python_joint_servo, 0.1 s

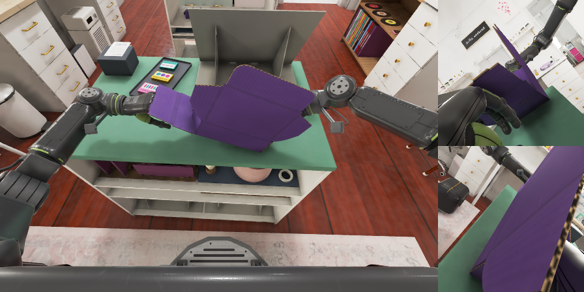R joints 69 54 -79 93 126 -53 -67, 464 -142 766, 1 29 -96, 7 95 29, 7, tips 15 34 124, 24 56 126, 7 56 125, -10 43 56, -22 42 51. L joints 44 40 -40 69 135 -80 -87, 489 152 789, -4 -71 -70, 3 70 -71, 21, tips 15 -29 125, 24 -65 125, 6 -65 125, -10 -40 66, -22 -39 59. Torso joints 265. Base. Head 0 55. Camera 94 0 1228, 57 0 -82, 0 -100 0
right.servo_j([1.198, 0.945, -1.383, 1.627, 2.195, -0.927, -1.165])
right.gripper.move(0.007)
right.move_thumb(0.015, 0.034, 0.124)
right.move_index(0.024, 0.056, 0.126)
right.move_middle(0.007, 0.056, 0.125)
right.move_ring(-0.010, 0.043, 0.056)
right.move_little(-0.022, 0.042, 0.051)
left.servo_j([0.764, 0.700, -0.692, 1.206, 2.360, -1.399, -1.512])
left.gripper.move(0.021)
left.move_thumb(0.015, -0.029, 0.125)
left.move_index(0.024, -0.065, 0.125)
left.move_middle(0.006, -0.065, 0.125)
left.move_ring(-0.010, -0.040, 0.066)
left.move_little(-0.022, -0.039, 0.059)
torso.move(0.265)
base.move(0.000, 0.000, 0.000)
head.move(0.000, 0.959)

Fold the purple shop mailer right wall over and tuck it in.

right.servo_j([1.321, 0.897, -1.470, 1.666, 2.035, -0.951, -0.961])
right.gripper.move(0.016)
right.move_thumb(0.015, 0.029, 0.124)
right.move_index(0.024, 0.065, 0.125)
right.move_middle(0.007, 0.065, 0.125)
right.move_ring(-0.010, 0.042, 0.057)
left.servo_j([0.769, 0.688, -0.698, 1.197, 2.356, -1.408, -1.517])
left.move_middle(0.006, -0.065, 0.126)
left.move_little(-0.021, -0.039, 0.059)
